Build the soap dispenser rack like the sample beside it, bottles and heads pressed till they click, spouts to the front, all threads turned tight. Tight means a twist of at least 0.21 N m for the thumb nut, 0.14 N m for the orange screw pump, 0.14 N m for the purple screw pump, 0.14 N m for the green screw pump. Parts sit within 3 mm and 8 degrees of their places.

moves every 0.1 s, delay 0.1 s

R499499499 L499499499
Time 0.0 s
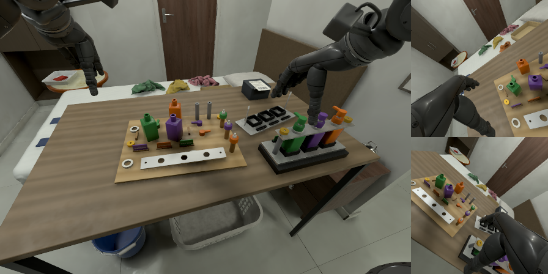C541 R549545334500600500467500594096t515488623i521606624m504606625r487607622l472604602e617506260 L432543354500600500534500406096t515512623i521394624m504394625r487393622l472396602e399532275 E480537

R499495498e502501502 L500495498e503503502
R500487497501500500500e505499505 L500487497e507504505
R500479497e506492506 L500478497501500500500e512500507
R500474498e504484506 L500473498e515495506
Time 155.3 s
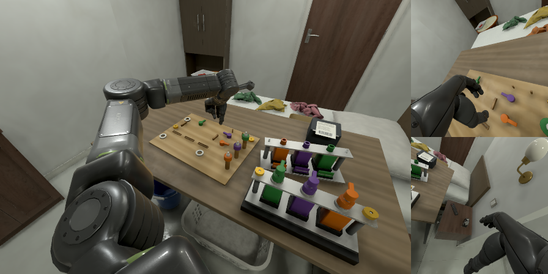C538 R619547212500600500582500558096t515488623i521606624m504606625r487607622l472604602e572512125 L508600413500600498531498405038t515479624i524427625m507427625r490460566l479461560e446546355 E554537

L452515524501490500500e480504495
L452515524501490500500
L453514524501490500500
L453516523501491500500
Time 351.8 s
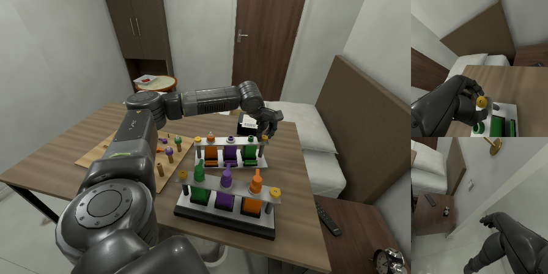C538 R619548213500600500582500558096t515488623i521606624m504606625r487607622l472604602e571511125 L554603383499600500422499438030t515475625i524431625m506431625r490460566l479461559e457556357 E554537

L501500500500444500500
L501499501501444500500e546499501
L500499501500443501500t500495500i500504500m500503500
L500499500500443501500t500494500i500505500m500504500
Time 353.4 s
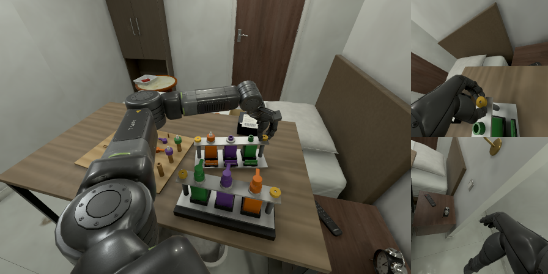C538 R619548212500600500582500558096t515488623i521606624m504606625r487607622l472604602e571511125 L554603383499600501411500455020t515470625i524436626m506434625r490460561l479461555e456556357 E554537

L500499500499544500500
L500499500500545500500r500499499l500499499
L500499500500549500500
L500499500500551500500t499494498i499504499r500499499
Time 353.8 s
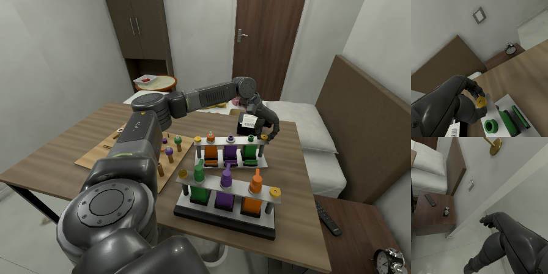C538 R619548212500600500582500558096t515488623i521606624m504606625r487607622l472604602e571511125 L554603383499600500401499515020t514470625i524436626m506434625r490460559l478460553e461558357 E554537

L501499499500523499500t500497499i500502499m500502499
L500499499500483500500t500501500i500499500m500499500r500501501l500501501e483497500
L499498500501457500500r500501501
L498498499501452499500t500501500i500497500m500497500
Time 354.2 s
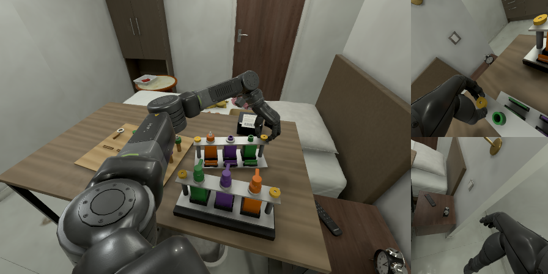C538 R619548212499600500582501558096t515488623i521606624m504606625r487607622l472604602e571511125 L554603383499600500410499543022t514472625i525436625m506434625r490460559l478460553e467559357 E554537

L499499499500454499500t500502500i500498500m500497500
L500499500500456499500t500504500i500496500m500496500
L501499500500457500500e491492499
L501499500500455500500t501502500m501500500r500500502l501500502
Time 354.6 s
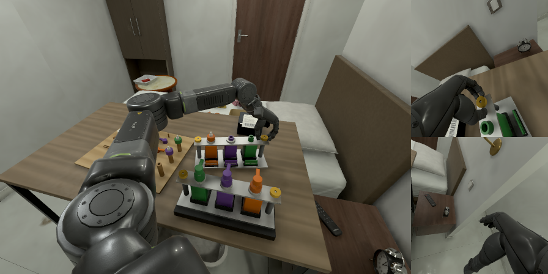C538 R619548212500600500582500558096t515488623i521606624m504606625r487607622l472604602e572511125 L554603383500600500402500479028t514474625i525432626m506430625r490460559l478461554e456557357 E554537

L501499500500453500500i499500500m500501500l501500504
L501500500500450500500r500500502
L501499500500447500500m500501500r500500502l500500503
L501499500500445500500r500500502
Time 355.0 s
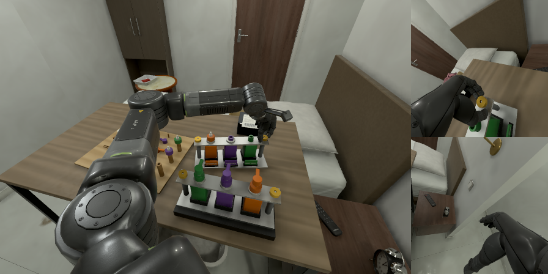C538 R619548213500600500582500558096t515488623i521606624m504606625r487607622l472604602e571511125 L554603383500600500435499424031t515476625i524430626m506430625r490460562l479461557e459556358 E554537

L501499500501444500500r500500502
L500500500500443501500t500495500i500506500m500504500r500499503l500500501
L500500500500443501500t500494500m500505500e554502494
L500500499500460501500i500507500m500505500
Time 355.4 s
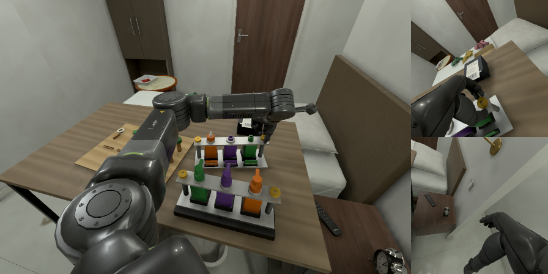C538 R619548213500600500582500558096t515488623i521606624m504606625r487607622l472604602e571511125 L554603383501600500508500400028t515475625i524432626m506432625r490460564l478461559e476558358 E554537

L500499500500500501500t501500500i500507500m500505500
L498500500499536501500t501497499i500503499m500502499
L497500499499554500500t501492498i499503498m500504498r500500498l501500498
L498500499500557500500t500490497r500500497e449496503
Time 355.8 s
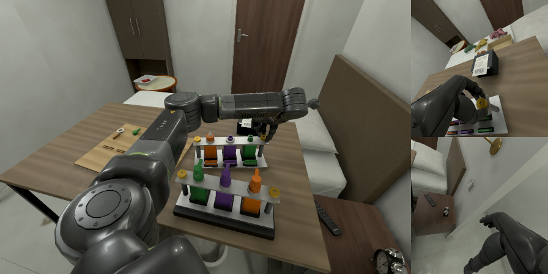C538 R619548212499600500582500558096t515488623i521606624m504606625r487607622l472604602e571511125 L554603383500600500518500402021t516473625i524438626m506436626r490459566l478461559e479557357 E554537

L498499499500556500500t498491498i499504499m500503499l501500497
L499499500500555500500r500500497
L499499500499552500500t497493499m500504499r500500497l500500498
L499499500499549499500l500500498
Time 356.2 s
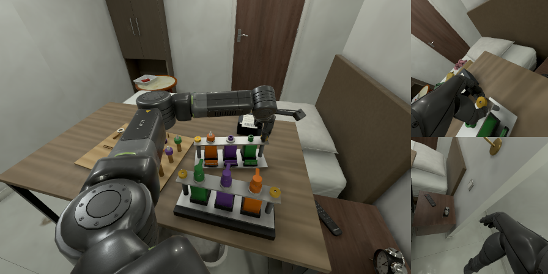C538 R619548212500600500582500558096t515488623i521606624m504606625r487607622l472604602e571511125 L554603383499600500443500418020t516471624i524436626m506435625r490460563l479461556e461556358 E554537

L499499501500546499500r500500497l500500498
L499499501500545499500
L499499501500544499500t499493498r499499498l500499498e506501501
L499500501499545499500
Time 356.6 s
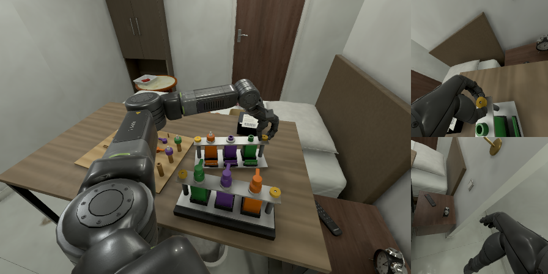C538 R619548212500600500582500558096t515488623i521606624m504606625r487607622l472604602e571511125 L554603383499600501405499470020t515471625i524436626m506435626r491460559l479461554e456557357 E554537

L500499501499545500500t499494499r500499499
L500499501499549500500t499498499i500502499m500502499
L500499500500551500500t500501500i500499500m500499500r501501501l500501501
L500499500499538499500t500501500r500501501
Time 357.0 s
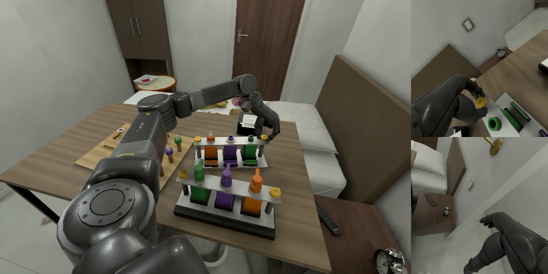C538 R619548212500600500582500558096t515488623i521606624m504606625r487607622l472604602e571511125 L554603383499600500406499533021t515471625i524436626m506435626r490459558l479460553e465559358 E554537

L500499499499518499500t500502500i500498500m500498500
Lt499502500i500498500m500497500
Lt499504500i500495500m500495500
Lm500498500r500500503l501500502
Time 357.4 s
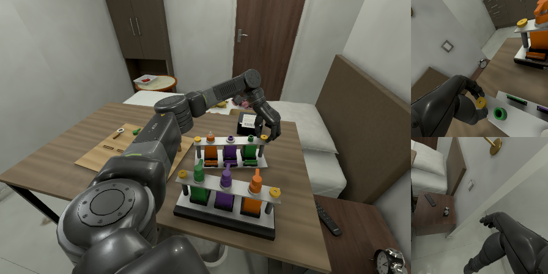C538 R619548212500600500582500558096t515488623i521606624m504606625r487607622l472604602e571511125 L554603383500600500422500563026t516474625i524434626m506432626r490460559l478461554e475560357 E554537

Lt500502500i500498500r500500504
Lr500500504l500500502
L501499500t500499500m500501500r500499503l500500502
Lr500500502
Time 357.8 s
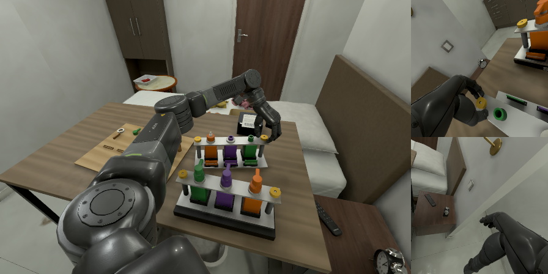C538 R619548212500600500582500558096t515488623i521606624m504606625r487607622l472604602e571511125 L554603383500600500422500563031t515476625i524430626m506430626r490460563l479461556e475560357 E554537

Lr500500502l500500502
Ll500500502
Lr500500501
hold
L500500500500492500500l501500501
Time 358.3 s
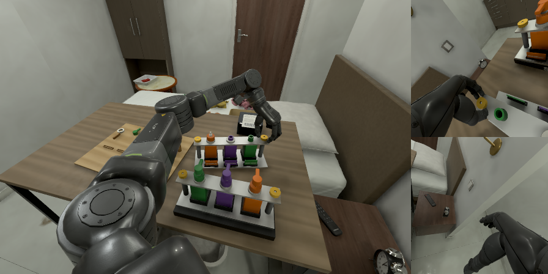C538 R619548212500600500582500558096t515488623i521606624m504606625r487607622l472604602e571511125 L554603383500600500422500563030t515476625i524430626m506431626r490460565l478461559e475560357 E554537

L500500500500472501500e470496501
L499499500500455501500
L498498499500451499500
L499499498501454499500
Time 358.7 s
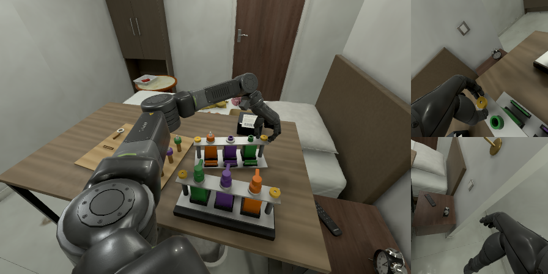C538 R619548212500600500582500558096t515488623i521606624m504606625r487607622l472604602e571511125 L554603383499600500403499525030t515476625i524431626m506431626r491460566l479461559e466559358 E554537

L500499499500455499500
L501499499500456499500
L501499500500456500500
L501499500500454500500
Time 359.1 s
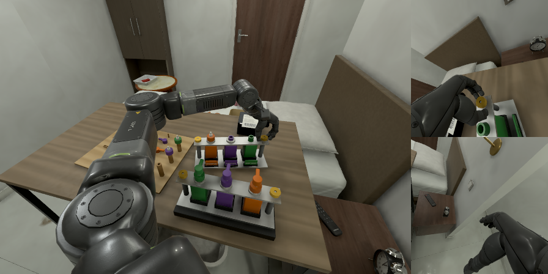C538 R619548212500600500582500558096t515488623i521606624m504606625r487607622l472604602e571511125 L554603383500600500407500463030t515476625i524431626m506431626r491460566l479461559e456557357 E554537

L501499500500451500500
L501499500500448500500
L501499501500445500500
L501499501500444500500e544500501
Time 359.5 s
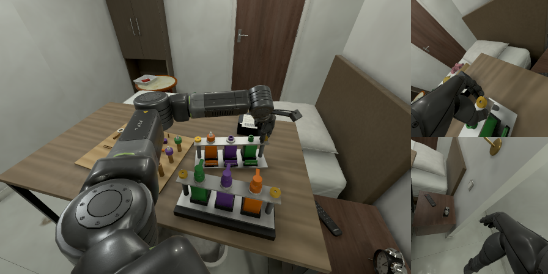C538 R619548212500600500582500558096t515488623i521606624m504606625r487607622l472604602e571511125 L554603383500600500452500412030t515476625i524431626m506431626r491460566l479461559e461557358 E554537

L500500500500443500500t500496500i500504500m500503500
L500499500500444501500t500493500i500507500m500506500
L500500499500448501500i500507500
L500500499500483501500t500499500i500507500m500506500e518500497
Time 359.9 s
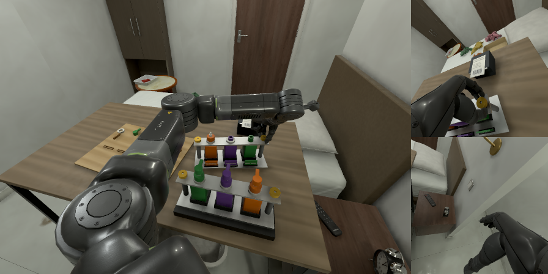C538 R619548213500600500582500558096t515488623i521606624m504606625r487607622l472604602e571511125 L554603383501600500529500404023t515472625i524435626m506434626r491460566l479461559e479558357 E554537

L499500500500525501500t500496499i499503499m500503499
L497500500499549501500t501492497i499504498m500506497r500500499l500500499
L497500499499555501500t500490497r500500497l500500497e451497504
L498499499500556500500m500504498
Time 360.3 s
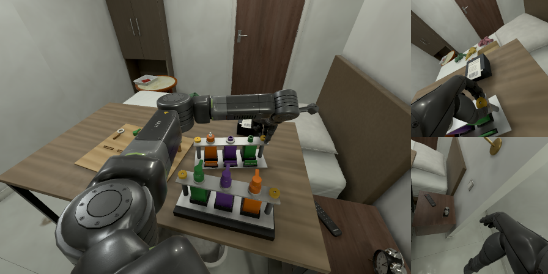C538 R619548213499600500582500558096t515488623i521606624m504606625r487607622l472604602e571511125 L554604383500600500496500400020t517471625i524437626m507436625r491460565l479461559e476558357 E554537

L499499499500556500500r500500497l500500497
L499499500500553500500t498492498r499500497l500500498
L499499500500550499500
L499499501499547499500r500500497l500499498
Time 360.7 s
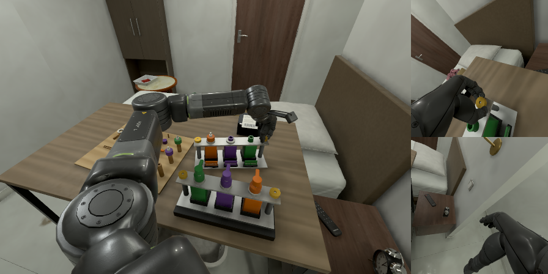C538 R619548213500600500582500558096t515488623i521606624m504606625r487607622l472604602e572512125 L555604383499600500428499430020t516470624i524437625m507435625r490460561l479461555e460557357 E554537

L499499501499545499500e495498500
L500499501499544499500
L500498501500544499500t498492498r500499499l500499498
L500499501500545500500
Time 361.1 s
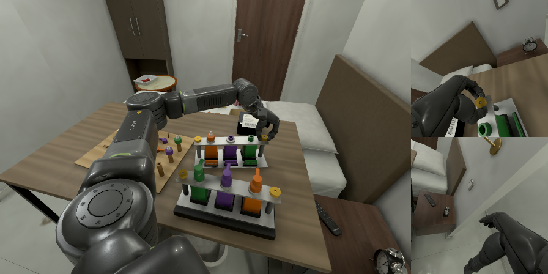C538 R619548212500600500582500558096t515488623i521606624m504606625r487607622l472604602e571511125 L554603383499600500401499487020t516471624i524437625m507435625r490460559l478460554e456557357 E554537

L500499501500547500500
L500499501499551500500r499499499
L501498500499535499500t499496499i500502499m500503499r500499500
L501499500499495499500t500499500i500501500m500501500r500501500
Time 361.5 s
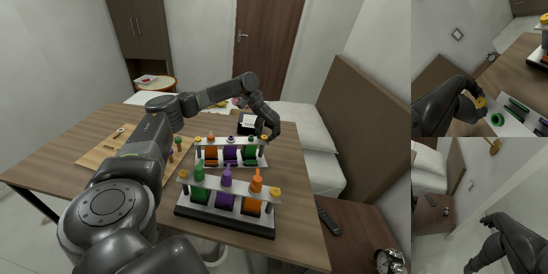C538 R619548212500600500582500558096t515488623i521606624m504606625r487607622l472604602e571511125 L554603383499600501414499551020t516471624i524437625m507435625r490459558l478459552e468560358 E554537

L500498500500462500500t500501500i500499500m500499500r500501501e466494500
L499498500500452500500i500498500m500497500
L499499500500454499500t500502500i500497500m500497500
L500499500500456499500t500502500i500497500m500498500
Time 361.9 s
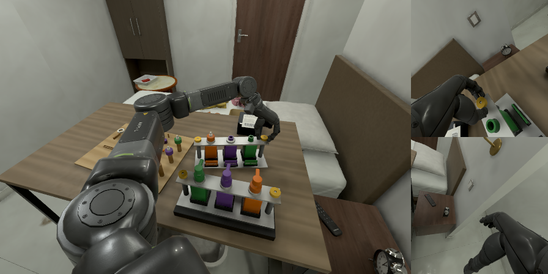C538 R619548213500600500582500558096t515488623i521606624m504606625r487607622l472604602e572511125 L554603383499600501400499507024t516473625i525435625m507433626r490459558l478459552e461558358 E554537

L501499499499456500500t500503500i499497500m500498500
L501499499500456500500i499497500l500500501
L501499500500454500500r500500502l500500503
L501500500500451500500r500502503l500500503
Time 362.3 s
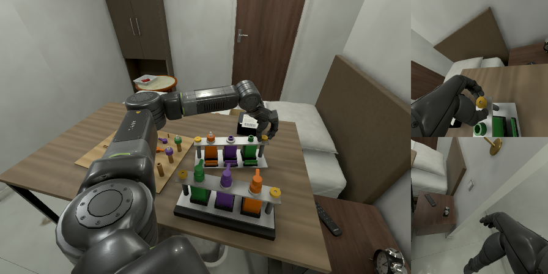C538 R619548212500600500582500558096t515488623i521606624m504606625r487607622l472604602e571511125 L554603383499600500415499448030t516475625i524431626m507431626r490459559l478459553e456556357 E554537

L501500501500447500500r500500506l501502505
L501499501501445500500
L501499500501443500500t499500500e545500501
L500499500500443500500t499496500i500503500m499503500r500500502l500500502
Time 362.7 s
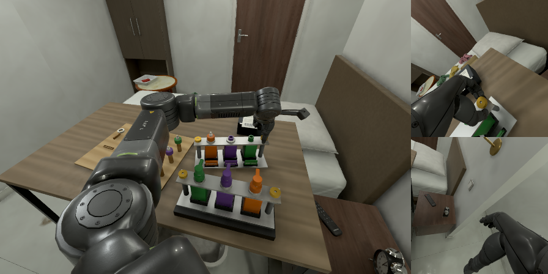C538 R619548212500600500582500558096t515488623i521606624m504606625r487607622l472604602e571511125 L554603383500600500472500404030t516476625i524430626m507430626r490460565l479461558e466557358 E554537

L500499500500444501500t500494500i500505500m499506500
L500500500500451501500t500494500i500506500l500500501
L499500499500487501500t500500499i500506500m500506500
L499500500499527501500i500506500m500501500e475496504
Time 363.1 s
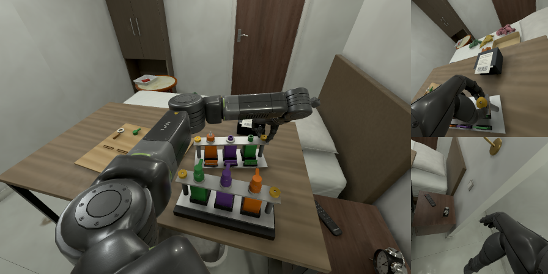C538 R619548212500600500582500558096t515488623i521606624m504606625r487607622l472604602e571511125 L554603383500600501541500409022t515472625i524436626m506434626r490460566l478461559e484558356 E554537

L498500500499551500500t500496499i500502499m500503498
L498499499499557500500t500489498i499502499m500504498r500500498l500500498
L498500499500557500500r500500497l501500497e451497501
L499499499500556500500i499504499r500500497
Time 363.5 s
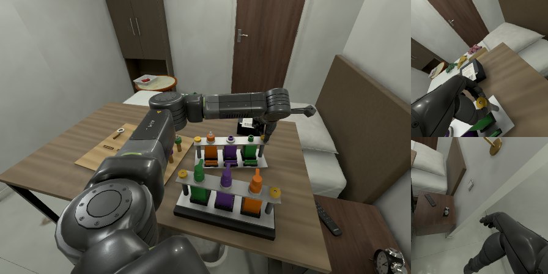C538 R619548212500600500582500558096t515488623i521606624m504606625r487607622l472604602e571511125 L554603383500600500475500403021t516472624i524436626m506435625r490460565l478461558e471557358 E554537

L499499500500553500500t499492498r500500497l501499498
L499499500500549499500r500500497l500500498
L499499501500547499500
L500499501499545499500r500500497l500500498
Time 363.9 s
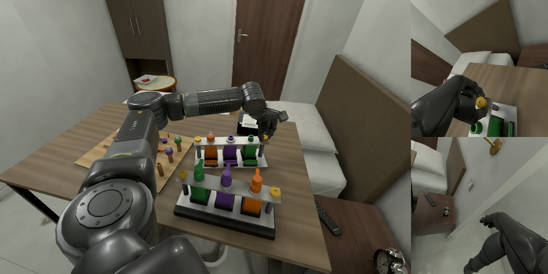C538 R619548212500600500582500558096t515488623i521606624m504606625r487607622l472604602e571511125 L554603383499600500417500445021t516471624i524436626m506435626r490460561l479460555e457557357 E554537

L500499501499544499500
L500499501499544499500
L500499501500545500500r500499499l500499499e522503502
L501499500500547500500t499496499i500502499m500502499
